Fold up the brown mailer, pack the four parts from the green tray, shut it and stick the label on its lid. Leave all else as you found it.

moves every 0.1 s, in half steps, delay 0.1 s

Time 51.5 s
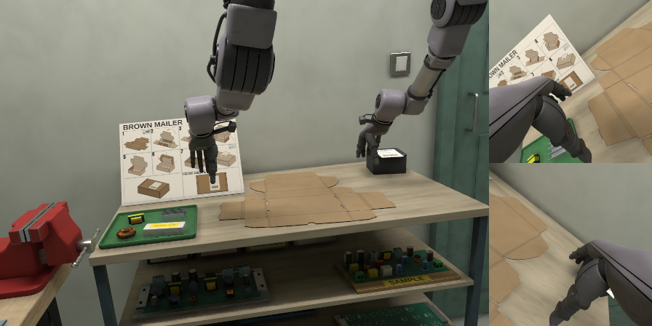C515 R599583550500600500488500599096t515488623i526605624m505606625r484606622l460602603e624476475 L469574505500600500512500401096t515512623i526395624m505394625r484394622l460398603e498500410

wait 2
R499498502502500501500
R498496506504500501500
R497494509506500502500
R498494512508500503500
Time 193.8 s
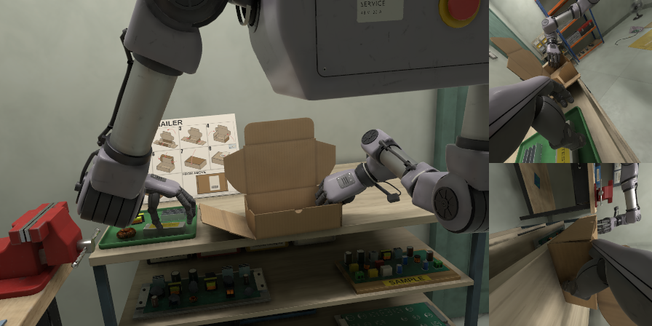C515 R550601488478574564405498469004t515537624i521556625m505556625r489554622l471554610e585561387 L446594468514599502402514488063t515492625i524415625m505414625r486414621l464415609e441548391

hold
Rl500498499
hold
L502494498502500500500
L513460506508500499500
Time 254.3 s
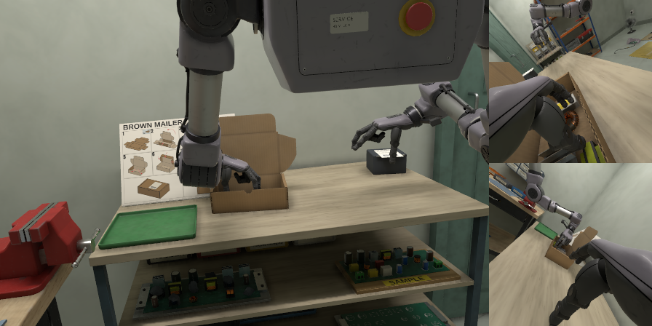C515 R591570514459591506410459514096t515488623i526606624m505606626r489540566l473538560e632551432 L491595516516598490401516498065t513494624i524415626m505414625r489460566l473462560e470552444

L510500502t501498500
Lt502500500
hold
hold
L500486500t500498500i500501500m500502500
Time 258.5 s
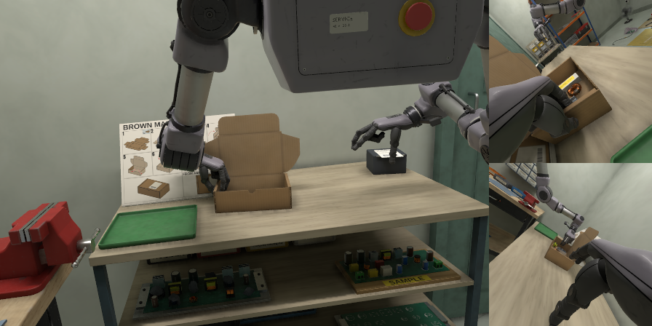C515 R590570514459591506410459514096t515488623i526606624m505606626r489540566l473538560e632551432 L471595526514599499401514502004t514463624i521445625m505444625r488458556l472460551e460544454

L564500510
L570498512
L576498512500502498500
L578498514
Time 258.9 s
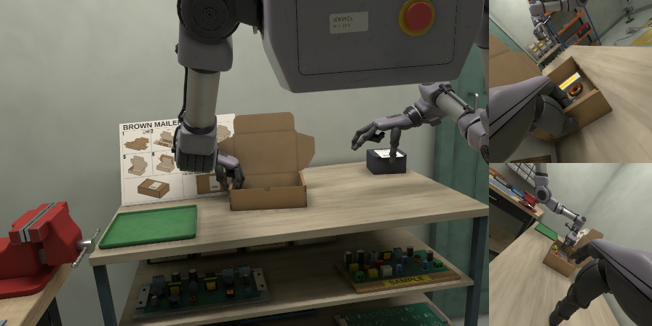C515 R590570514459591506410459514096t515488623i526606624m505606626r489540566l473538560e632551432 L484595528514599499401514502004t514464624i521445625m505444625r488458556l472460551e469546454

L578498514
L576498512
L572498512
L566498512
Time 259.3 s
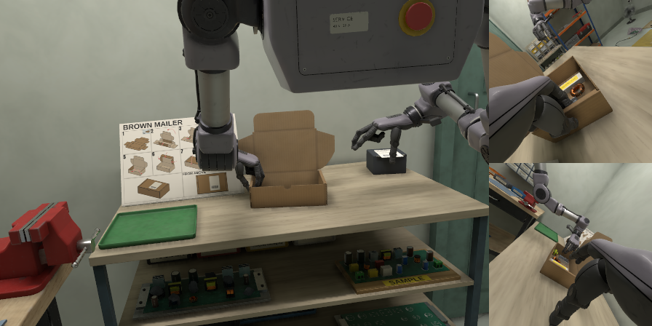C515 R591570514459591506410459514096t515488623i526606624m505606626r489540566l473538560e632551432 L500595531515599499401515503004t514464624i521445625m505444625r488458556l472460551e481547457

L558498510
L552498508
L540498506
L526498504t505476490r500499499l500499499
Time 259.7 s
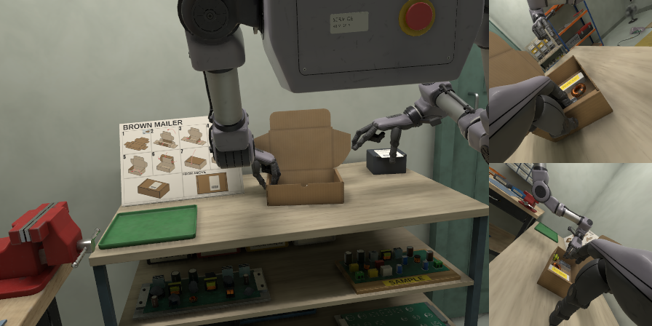C515 R591570514459591506410459514096t515488623i526606624m505606626r489540566l473538560e632551432 L513595533515599499401515503004t514463624i521445625m505444625r488458556l472460551e490546458

L514498502
L506498502
hold
hold
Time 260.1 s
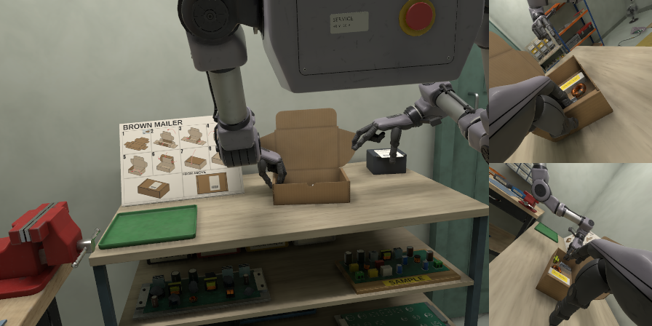C515 R591570514459591506410459514096t515488623i526606624m505606626r489540566l473538560e632551432 L517595533515599499401515503004t514463624i521445625m505444625r488457556l472459550e493545459

hold
hold
hold
R498498500
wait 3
R458514526516494490500t500505501i500497501m500497499 L502498498500498500500
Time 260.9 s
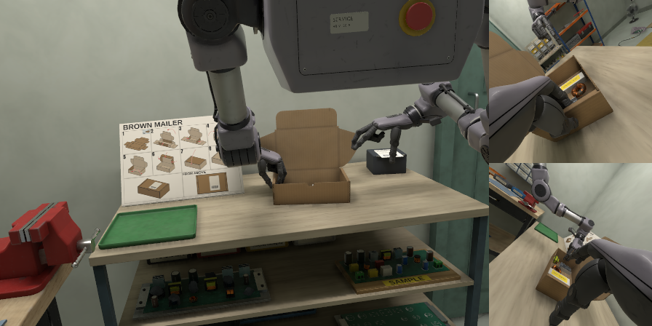C515 R590570514459591506410459514096t515488623i526606624m505606626r489540566l473538560e632551432 L517595533515599499401515503004t514463624i521445625m505444625r488457556l472459550e493545459

R416530550532488480500t500509501i499493501m500493499 L504498494500496500500
R382536560538486478500t500511501i499491501m500491500 L502496492500494500500
R384536552532488480500t500512501i499490500m500490500 L504496492500494500500
R392538544524490488500i499490500m500489501 L510500490500494500500
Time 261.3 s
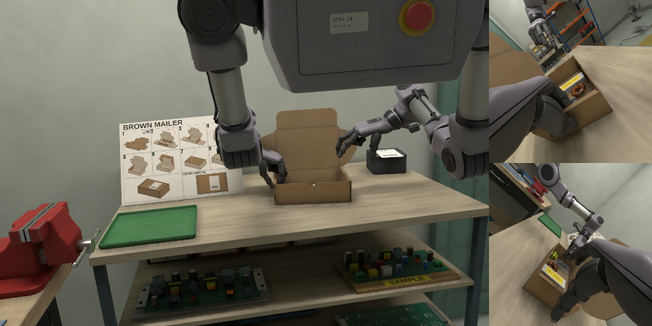C515 R576575522468593520406467502089t515495624i525598626m505600625r489540566l473538560e610556438 L517594533514599500401514501004t514463624i521445625m505444625r488457556l472459550e493546457

R404544536516492494500i499490500m500489500 L508498490500494500500
R434558528i499490500m500489500 L508498490500494500500t506475489i499512495
R466566518504500500500t499500498i499491500m500495500 L508498492500494500500
R490548510t499504499i500496500m500495500 L508500496
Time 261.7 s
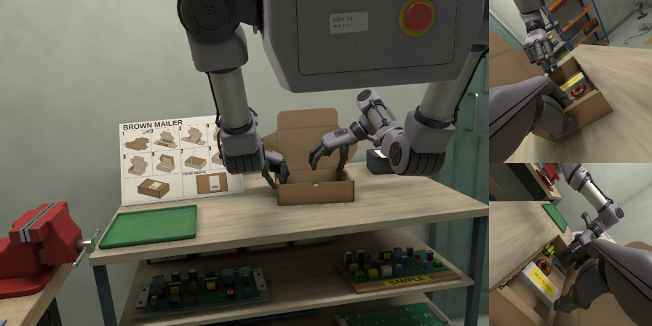C515 R557585531471591529404473492067t516504625i524586626m505586625r489540567l473538560e588554443 L518594530514599500401514497004t514463624i521445625m505444625r488457556l472459550e495548453

Rt500508500i500497500m500496500
Rt500501500m500498500
Rt501508500i500494499m500494499r500500498l500500498
R500504500t500501500i500500499m500499500r500500499l500500499 Lt505477490
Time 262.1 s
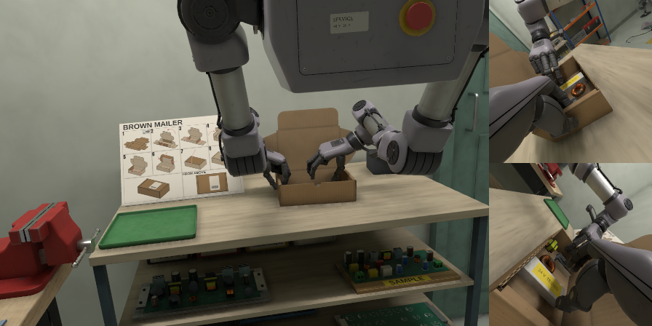C515 R556591532471591530404472492056t515509625i524580626m505581625r489540567l473538560e587554443 L519595530514599500401514495004t515463624i521445625m505444625r488457556l472459550e495549452

R500524506498500498500t500504500i500501500l500500501 Lt505479492i499511496m500510495
R498544508498498494500r500500501l500500501 Lt505480492i499510496
R498544508m500501500 Lt504481493m500509495
R498532504500500496500i500498500m500498500 Lt504482494i499510497m500509496
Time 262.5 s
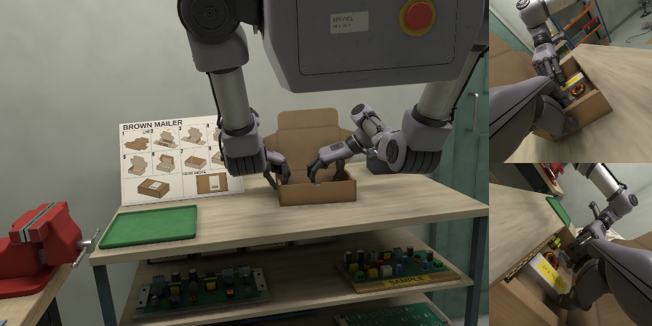C515 R556595533473592529404474492052t515512625i523580625m505580625r489540566l473538560e587553444 L519595530514599500401514495005t515463624i521444625m505443625r488457556l472459550e495549452

R502522502i500499500m500499500 L500498500i499509497
R500514500t500506499i500497499m500497499r500500499l500500499 Lt504482494m500508496
Rt500501500i500499500m500499500r500499500l500499500
Rt500502500i500499500m500499500l500500501
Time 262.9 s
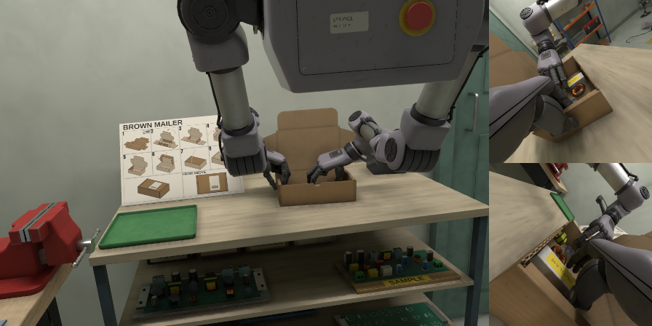C515 R556600533475592529403476492047t515515624i523578625m505578625r489540566l473538559e587552445 L519595530514599500401514495005t515464624i521445626m505444625r488457556l472459550e495549452

Rl500500501
Rt501503500i500497500m500497500 Lt504483494
Rt501507500i499494500m500495500r500501500
Rt501510500i500495500
Rt501505500i500495500m500495500
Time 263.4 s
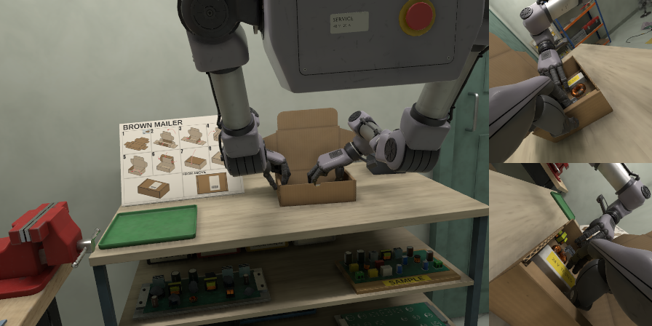C515 R556601533475592529403476492043t514517624i523575625m505575625r489540566l473537560e587552445 L519595530514599500401514495005t515464624i521445626m505444625r488457556l472459550e495549452

Rt500504500i500501500m500495500
Rt501500500i500499500m500499500
R500504500t501507499i500497500m500498499r500500499l500500499
Rt501514497i499493499m500495498r500500497l500500497
Rt502518496i499492498m500492497
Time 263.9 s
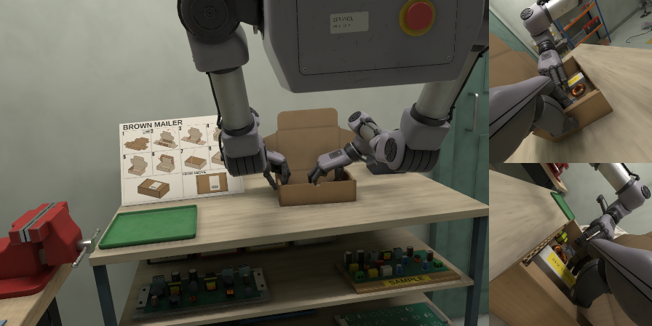C515 R556601533475592529403476492036t515521624i523573626m505572625r489540566l473537560e587552445 L519595530514599500401514495005t515464624i521445626m505444625r488457556l472459550e495549452

Rr500500497l500500497
R500502502t502517496i499491498m500491498r500500497l500500498
R500500506l500500498
R502500510r500500497l500500498
R502500512r500500497l500500498
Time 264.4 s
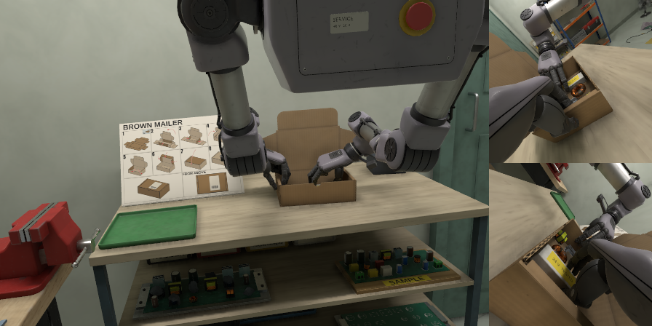C515 R555601534475592529403476492034t514523624i523572625m505571625r489540561l473537556e587552446 L519595530514599500401514495005t515464624i521445626m505444625r488457556l472459550e495549452

R502500512t502514497i499493499m500493498l500501498
R502500512t501512498i500494499m500494498r500501497l500501498
R502500510l500501498
Rl500501498
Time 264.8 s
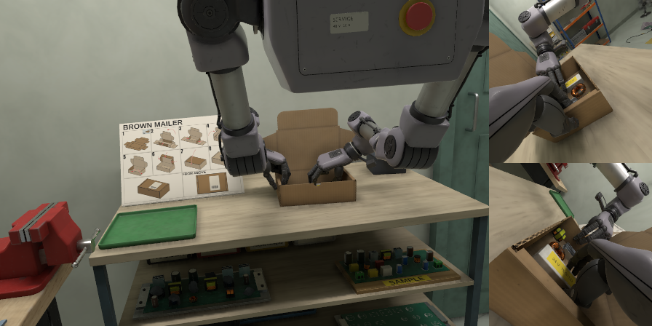C515 R556601536475592529403476492034t515522624i523572625m505572625r488541558l473538553e588551448 L519594530514599500401514495005t515464624i521445626m505443625r488457556l472459550e495549452

Rr500501499
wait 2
Rt501506499i500497499m500497499 Lt502491497i500504498m500504498
R500502500t501500500i500499500m500499500 Lt500499500i500501500m500501500
Rt500499500i500501500m500501500 Lt500501500i500499500m500499500
Rr500499500
Rt500499500i500501500m500501500 Lt500501500i500499500m500499500
Rt500498500i500501500m500501500 Li500499500m500499500
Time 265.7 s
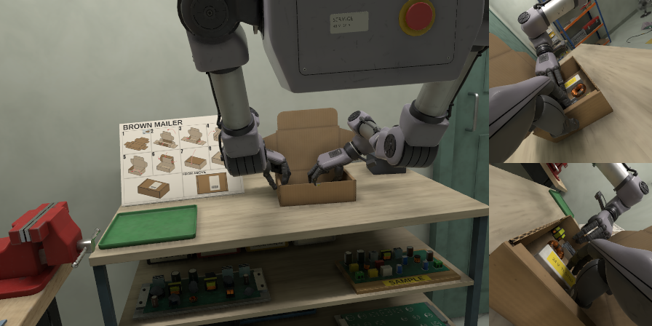C515 R556601537475592529403476492037t514521624i523574625m505573625r488541556l472539551e588551449 L519594530514599501401514495009t515466625i521443626m505442625r488457556l472459550e495549452

Rt500494500i500505500m500505500r500500501l500500501 Lt500504500i500495500m500495500
Rt501491500i501506500m500507500r500499505l500499504 Lt500507500i501491500m500492500r500502504l500501504
Rt501490500i500504500m500505500l500498505 Lt500507500i501491500m500492500r500501505l501503505
Rt501490500m500502500r500499506l500499505 Lr500501505l500501505
Rr500500505l500500504 Lr500501506l500501505
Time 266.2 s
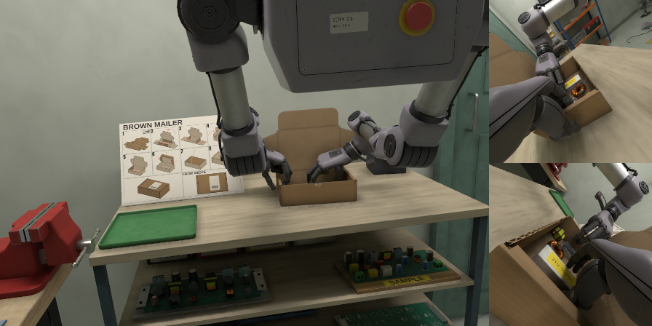C515 R556601537475592529403476492047t514518624i523579625m505580625r489540560l473538555e588551449 L519594530514599501401514495022t515472625i522435626m505435626r488458559l473461553e495549452

Rt501492501r500500504l500500503 Ll500501504
Rr500500503 Lr500501504
Lr500501502
R502484496t501493501 L500478498t501502500i500498500m500498500l500500501
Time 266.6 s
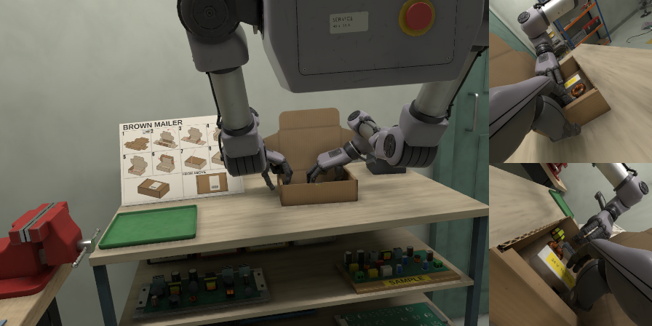C515 R556600537475592529403476492050t515514624i523579625m505580625r489540565l473538559e588551449 L519594530514599500401514495026t514474625i522433626m505432626r489459565l473462559e495549452

R502450490 L498438498
R508412482498500502500i500504500m500503500 L498422496498500498500m500498500
R524390474496502506500t500499499i501506500m500506500 L500440494494500496500
R552388472484510520500 L508466488490500494500t500502500i500498500m500499500
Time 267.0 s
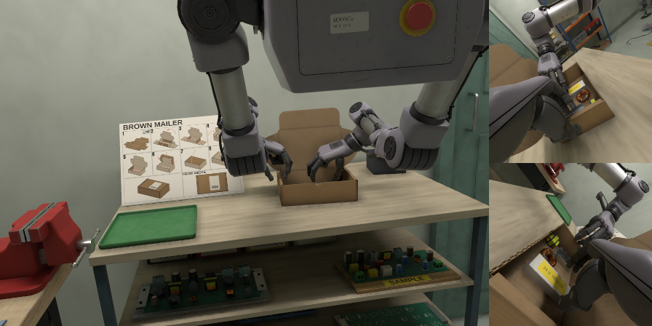C515 R557591535474592529403476492057t516508625i523580625m505580625r489540566l473538559e587552446 L519584529515599500401515495030t515476625i522431626m505431626r489460566l473462560e495549452

R580396476466522544500 L518478484488500494500t500505500i500495500m500495500
R600402482454530560500 L524484484486500492500t500508500i501492500m500492500
R606408486450532566500 L526490484486502492500t500510500i501490500m500490500
R594418506452530564500 L524496486488500494500t500511500i501489500m500489500
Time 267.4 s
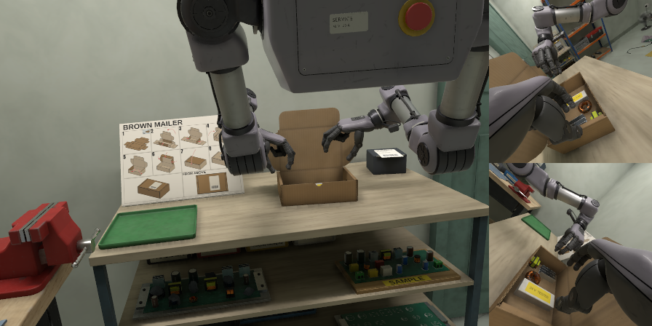C515 R570568529454587516413452513063t516508624i524585625m505586625r489540566l473538559e610554443 L522578526519598493402519494039t515480625i523426626m505426626r489460566l473462560e496549453

R578424536458526558500 L526500488488498494500t500512500i501489500m500489500
R562428578462524552500 L532502492488496494500t500512500i501489500m500489500
R550434616464524548500 L536502494488496494500t500512500i501489500m500489500
R536450608472520538500 L538502494488496494500t500512499i501489499m500489499
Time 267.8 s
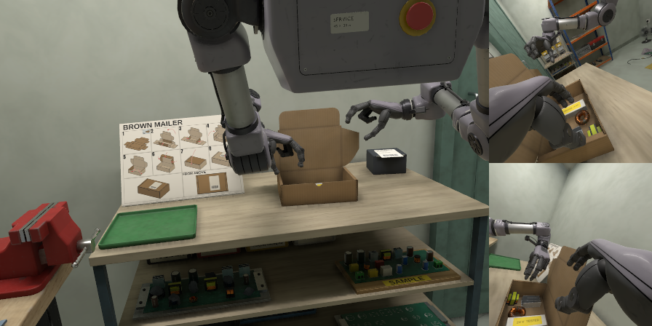C515 R586552535424565503443431545063t516507624i524585625m505586625r489540566l473538559e632546445 L528578523524596484403522491066t515494625i524412626m505412626r489460566l473462560e499548453

R516474560486512520500 L536502494486498494500t500511499i501489499m500489499
L532504492488498496500t500511499i501490499m500489500
L526506490488496496500t500508499i501493499m500492500
R502502500500500500500 L518504494490496496500m500495500
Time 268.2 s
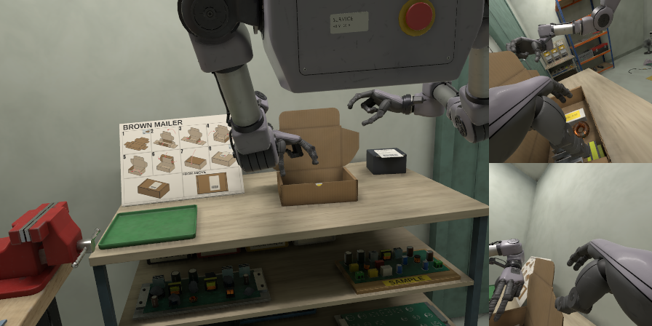C515 R590545549414552503460430559063t516507624i524585625m505586625r489540566l473538559e632540456 L537578521528593475404525486096t515509624i526396625m505397625r489460566l473462560e503547453

L510504498490498498500
R500500500 L504510498492500500500
L502516496494502504500
L502524496496502506500
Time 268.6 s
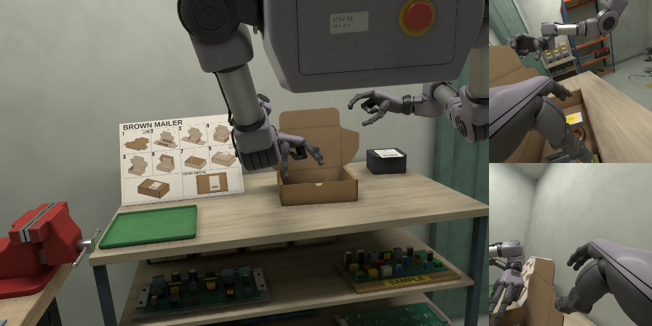C515 R590545549414551503460430559063t516507624i524585625m505586625r489540566l473538559e632540456 L539580520529591470405525484096t515512623i526397625m505394625r489460566l473462560e504547454

L502528496496502506500
L500532496496502506500
L500536498496502506500
L500528498498502506500
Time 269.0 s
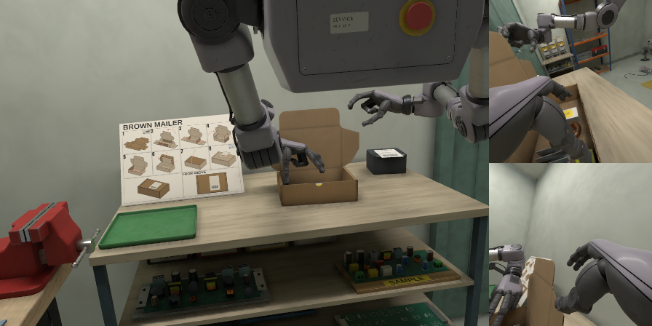C515 R590545549414552503460430559063t516507624i524585625m505586625r489540566l473538559e632540456 L539585519525591466403521484096t515513623i526397625m505394625r489460566l473462560e505546455

L500514500
hold
hold
hold
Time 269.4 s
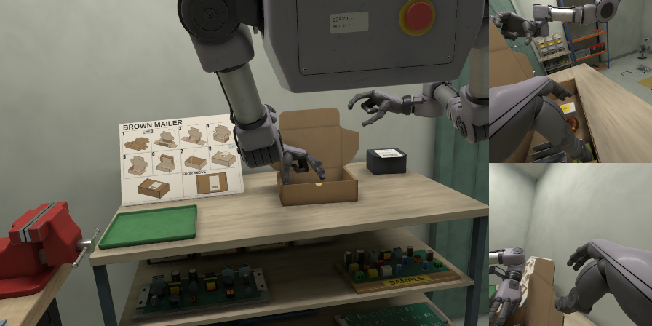C515 R590545549414552503460430559063t516507624i524585625m505586625r489540566l473538559e632540456 L539589519522591465403518485096t515513623i526397625m505394625r489460566l473462560e505545456

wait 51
L504512496496502502500
L506522494494504506500
L506526494492504506500
L504524496494504506500
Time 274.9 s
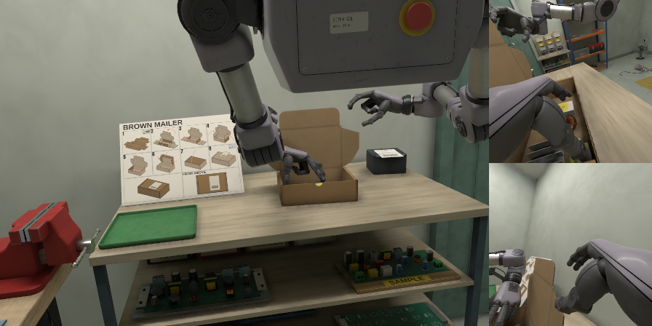C515 R590545549414552503460430559063t516507624i524585625m505586625r489540566l473538559e632540456 L539591518520591463402516486096t515513623i526396625m505394625r489460566l473462560e506545456

L500522496
L500516498
L500512498
L500506502502500500500
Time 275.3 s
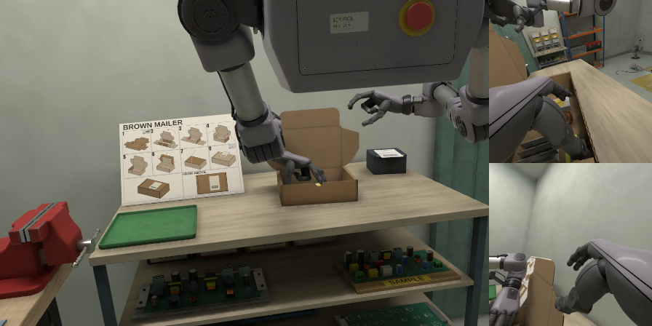C515 R590545549414552503460430559063t516507624i524585625m505586625r489540566l473538559e632540456 L539596517517590460402513487096t515513623i526396625m505394625r489460566l473462560e506543458

L502500504504498498500
L504498506504496494500
L506498506504496492500
L506496508504498492500t498499500
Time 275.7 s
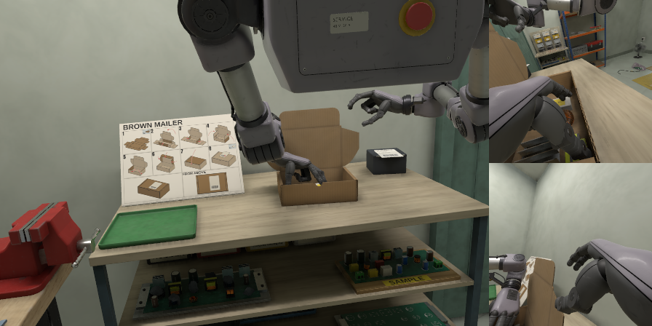C515 R590545549414552503460430559063t516507624i524585625m505586625r489540566l473538559e632540456 L540596518520590462402516486096t516513623i526396625m505394625r489460566l473462560e505544457

L506496508504498492500
L506496508506496492500t498498500
L506496508506494492500
L504496506506496492500
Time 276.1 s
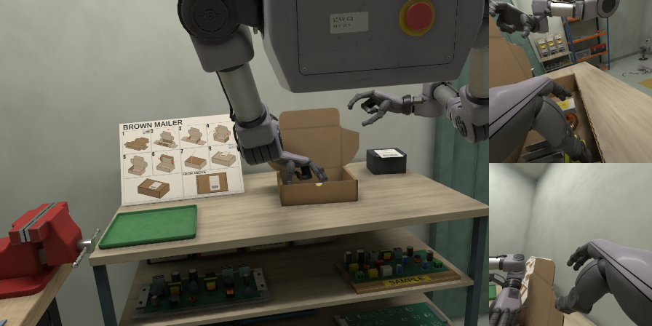C515 R590545549414552503460430559063t516507624i524585625m505586625r489540566l473538559e632540456 L541595520525590465403521484096t515513622i526396625m505394625r489460566l473462560e505544457

L504496506506496492500
L504496506506496492500t499498500
hold
Lt500498500
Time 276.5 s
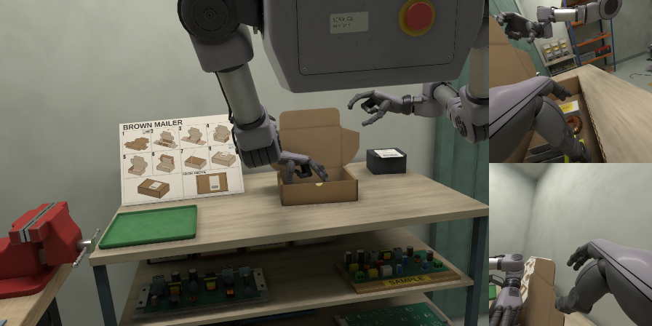C515 R590545549414552503460430559063t516507624i524585625m505586625r489540566l473538559e632540456 L543594522531590470405527482096t515512622i526396625m505394625r489460566l473462560e504546456

Lt500497501
Lt501496501
hold
hold
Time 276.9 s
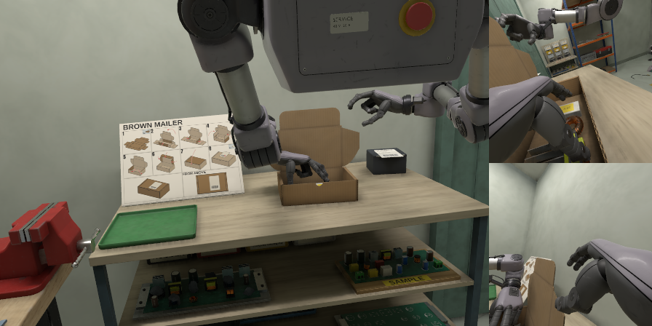C515 R590545549414552503460430559063t516507624i524585625m505586625r489540566l473538559e632540456 L543594522532590471406527482096t515509623i526396625m505394625r489460566l473462560e504546456

hold
L502502500
Lt500504500
Lt500505499
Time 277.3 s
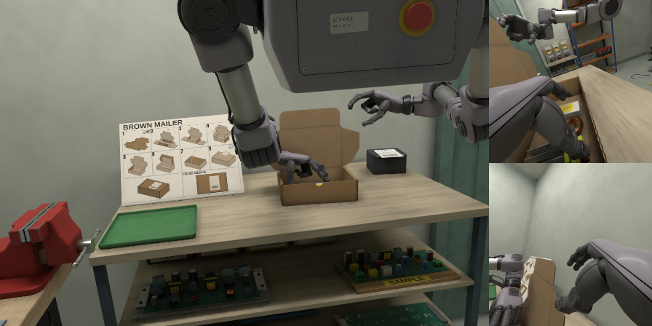C515 R590545549414552503460430559063t516507624i524585625m505586625r489540566l473538559e632540456 L543594522532590471406527482096t515507623i526396625m505394625r489460566l473462560e504546456

Lt500505499
Lt499504498
Lt499504498
Lt499502499
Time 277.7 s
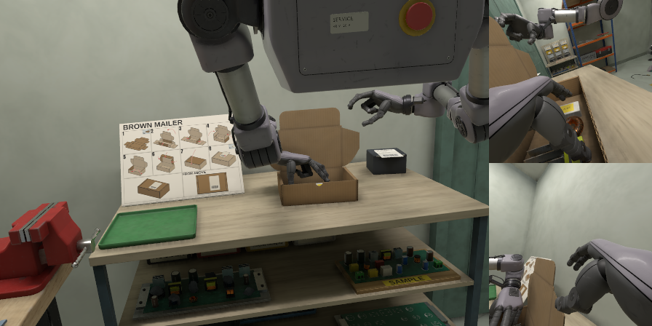C515 R590545549414552503460430559063t516507624i524585625m505586625r489540566l473538559e632540456 L543595522532590471406527482096t516511623i526396625m505394625r489460566l473462560e504546456

hold
Lt500498501
Lt500497501
Lt500495501
Lt500495501
Lt500495501
hold
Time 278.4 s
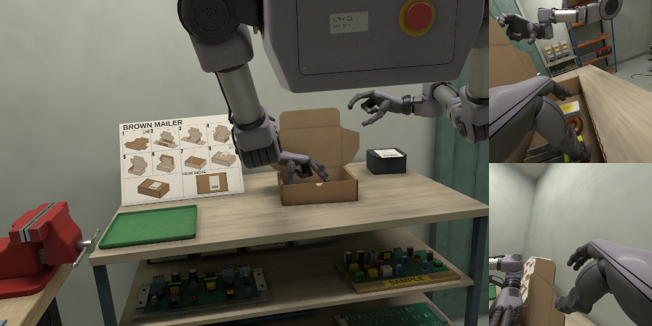C515 R590545549414552503460430559063t516507624i524585625m505586625r489540566l473538559e632540456 L543595522532590471405527482096t516507623i526396625m505394625r489460566l473462560e504546456

Lt499499500
Lt499501500
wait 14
Lt500501499
hold
Lt500501500
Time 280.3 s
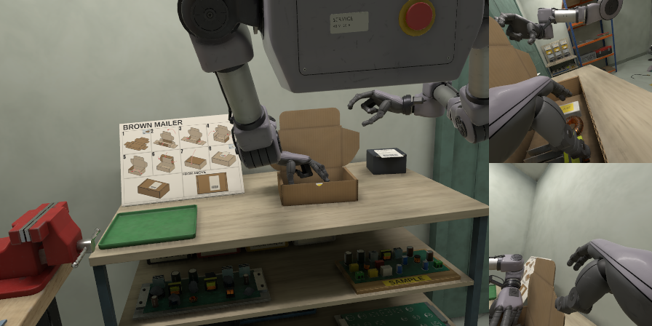C515 R590545549414552503460430559063t516507624i524585625m505586625r489540566l473538559e632540456 L543595522532590471405527482096t516507623i526396625m505394625r489460566l473462560e504546456

hold
hold
L500498500
L498488500500498496500
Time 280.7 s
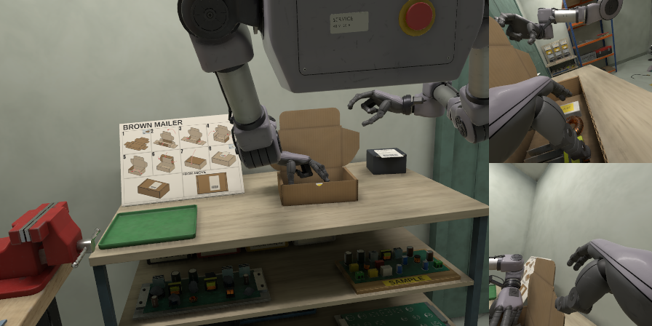C515 R590545549414552503460430559063t516507624i524585625m505586625r489540566l473538559e632540456 L543595522532590471405527482096t516508623i526396625m505394625r489460566l473462560e504546456

L498472498500496492500t500501500
L492448498504496488500t500503500
L486426496510494482500t499494501i500501500m500502500
L470412498512490478500t499490501i500505500m500506500
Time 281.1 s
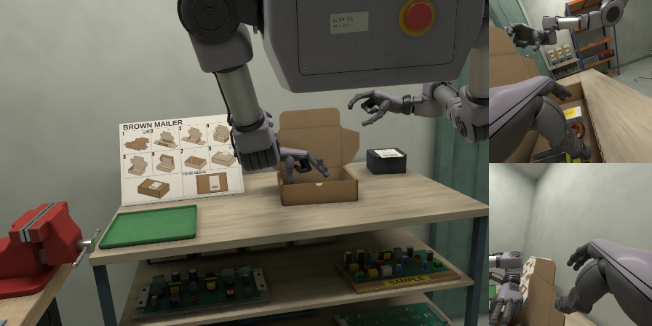C515 R590545549414552503460430559063t516507624i524585625m505586625r489540566l473538559e632540456 L542588522537589473407532481096t516509623i526396625m505394625r489460566l473462560e503547453

L450406498510484472500t500486501i499507500m500509500
L414410504502478468500t500489500i499509499m500510500
L386422508494474464500t500497499i499509499m500511500
L384430512492472464500t500497500i500505500m500511500
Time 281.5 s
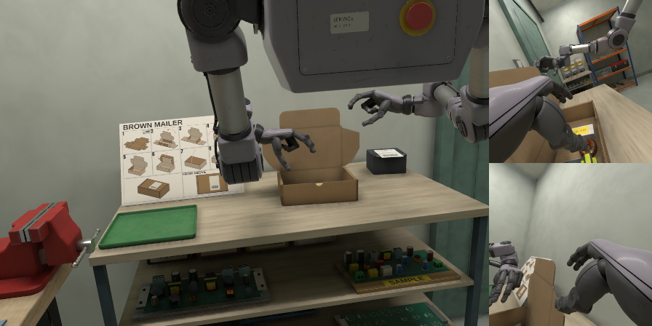C515 R590545549414552503460430559063t516507624i524585625m505586625r489540566l473538559e632540456 L533569522555582484417550473078t515496625i525405625m505402625r489460566l473462560e489553447

L398434520492472464500t500497500i500505500m500505500
L434440544492474466500t500497500i500504500m500505500
R500500500 L460446574492476468500t500495500i500503500m500501500
R494502498506500500500 L480450612494476470500t499500500m500501500
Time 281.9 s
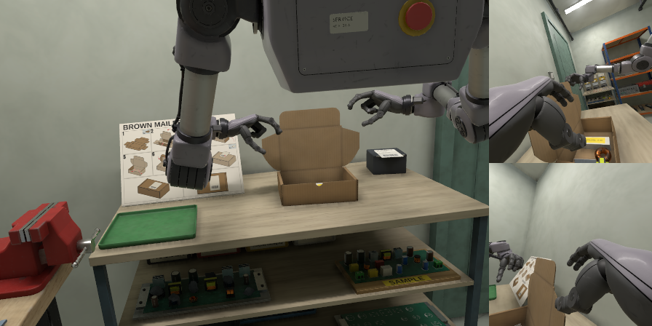C515 R590545549414551503460430559063t516507624i524585625m505586625r489540566l473538559e632540456 L513555527575566492438565457066t515493624i524413625m505412625r489460566l473462560e464551443

R484508494510500500500 L494458630494478474500t500501500i500501500m500501500
R456516498 L530484594496486484500t500501500
R432520506504500500500 L562510540
R426522506506496496500 L574522510506502504500m500501500
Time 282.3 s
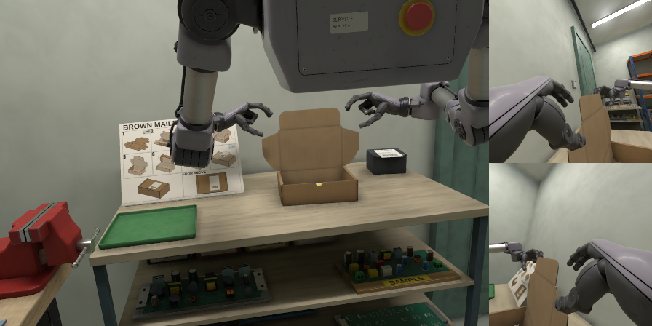C515 R586546549414551506460427556063t516507624i524585625m505586625r489540566l473538559e629542455 L513546550586551501457573447064t515492624i524414625m505413625r489460566l473462560e466543458

R440516508514492490500 L560516506516506510500
R464504506526488484500 L538504504528510516500
R480498498536486480500 L520498498538514518500
R490496492544484478500 L510498490546516518500
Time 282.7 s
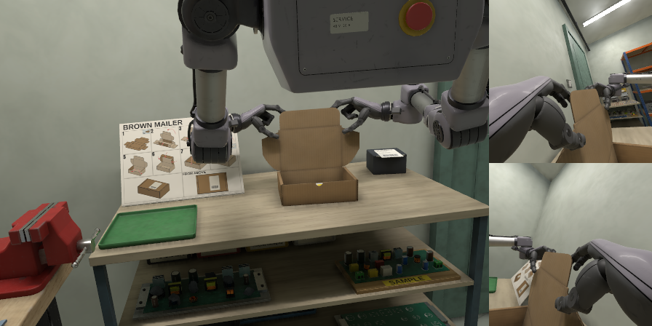C515 R573550550417556507453425545063t516507624i524585625m505586625r489540566l473538559e619543458 L525550551583556503451575457063t515492624i524414625m505414625r489460566l473462560e476543461

R492498488550484480500 L508500486552514518500
R494498482554488480500t499501500 L506498482554512518500
R494500476556492480500 L506500476556510518500
R492504476560494478500 L506504476560506518500t497499500
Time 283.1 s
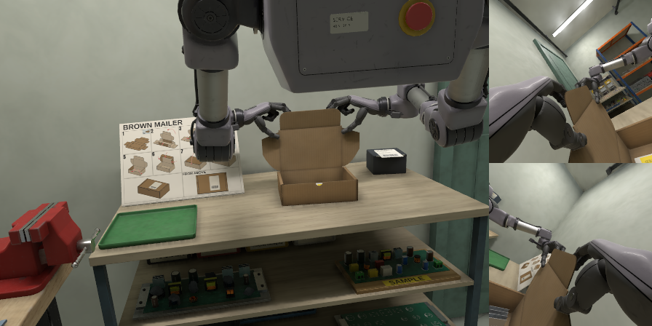C515 R572549548425563520438423513064t517506624i524585625m505586625r489540566l473538559e618543459 L527549549576563517438578490064t518493625i524414625m505414625r489460566l473462560e478543461

R492508478562498478500t496502501 L508508478564502520500t496499500
R490510480564504476500t496503501 L508510480566496522500t495498500
R490514480566508476500t495503500 L510514480566492522500t494498499
R488516482568510476500t496502500 L510518482570490520500
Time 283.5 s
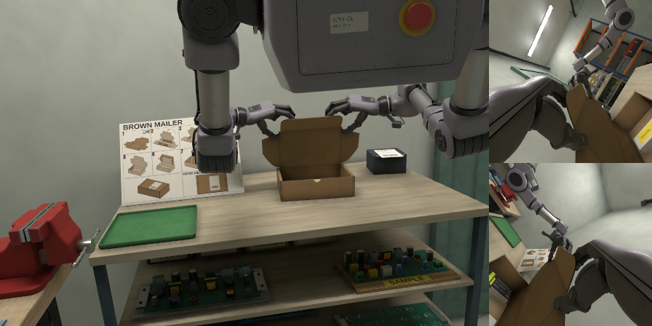C515 R570551544437558551425438478063t517506625i524585625m505586625r489540566l473538559e617550447 L528551545565558548426562526063t518493625i524416625m505414625r489460566l473462560e480550450

R490518486566512478500t498506500i500498500m500497500r500500499 L510520484568488520500t493498499i500499501
R490520488566514478500t499511499i500495500m500494499r500500497l500500498 L510520486568486518500i500498501
R492520488564514480500t499508499m500495499 L508522488564486516500t493499500i500497501
R492522488560514484500t498505500i500497500m500498500r500500497l500500497 L506524488560486514500t498500500
